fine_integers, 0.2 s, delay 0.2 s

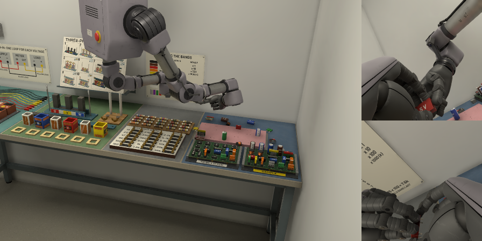R 509 -13 140, -55 75 -36, 83 47 -29, 18, tips 14 23 124, 22 69 126, 5 44 63, -12 42 56, -28 40 52. L 500 -2 147, 40 -70 -60, -41 45 -79, 13, tips 15 -33 123, 22 -61 125, 5 -61 125, -12 -42 56, -28 -39 51. Base. Camera -630 -1355 844, 54 73 -42, 81 -58 3
50906,-1332,14026,-11539,-15827,-4099,1847,1428,2339,12424,2248,6942,12552,500,4430,6339,-1168,4194,5612,-2760,3952,5171,49959,-211,14728,-8570,25245,-13160,1340,1462,-3261,12344,2169,-6101,12517,500,-6102,12474,-1169,-4209,5648,-2754,-3919,5102,0,0,0

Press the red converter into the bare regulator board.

50904,-1322,14026,-11547,-15821,-4086,2645,1481,1770,12423,2282,7507,12552,500,4305,7260,-1157,4075,6402,-2739,3725,5829,49962,-209,14739,-8571,25243,-13160,27,2068,-7186,10256,1970,-3892,11578,500,-4107,11467,-1146,-4136,5695,-2732,-3931,5079,12,-21,-1
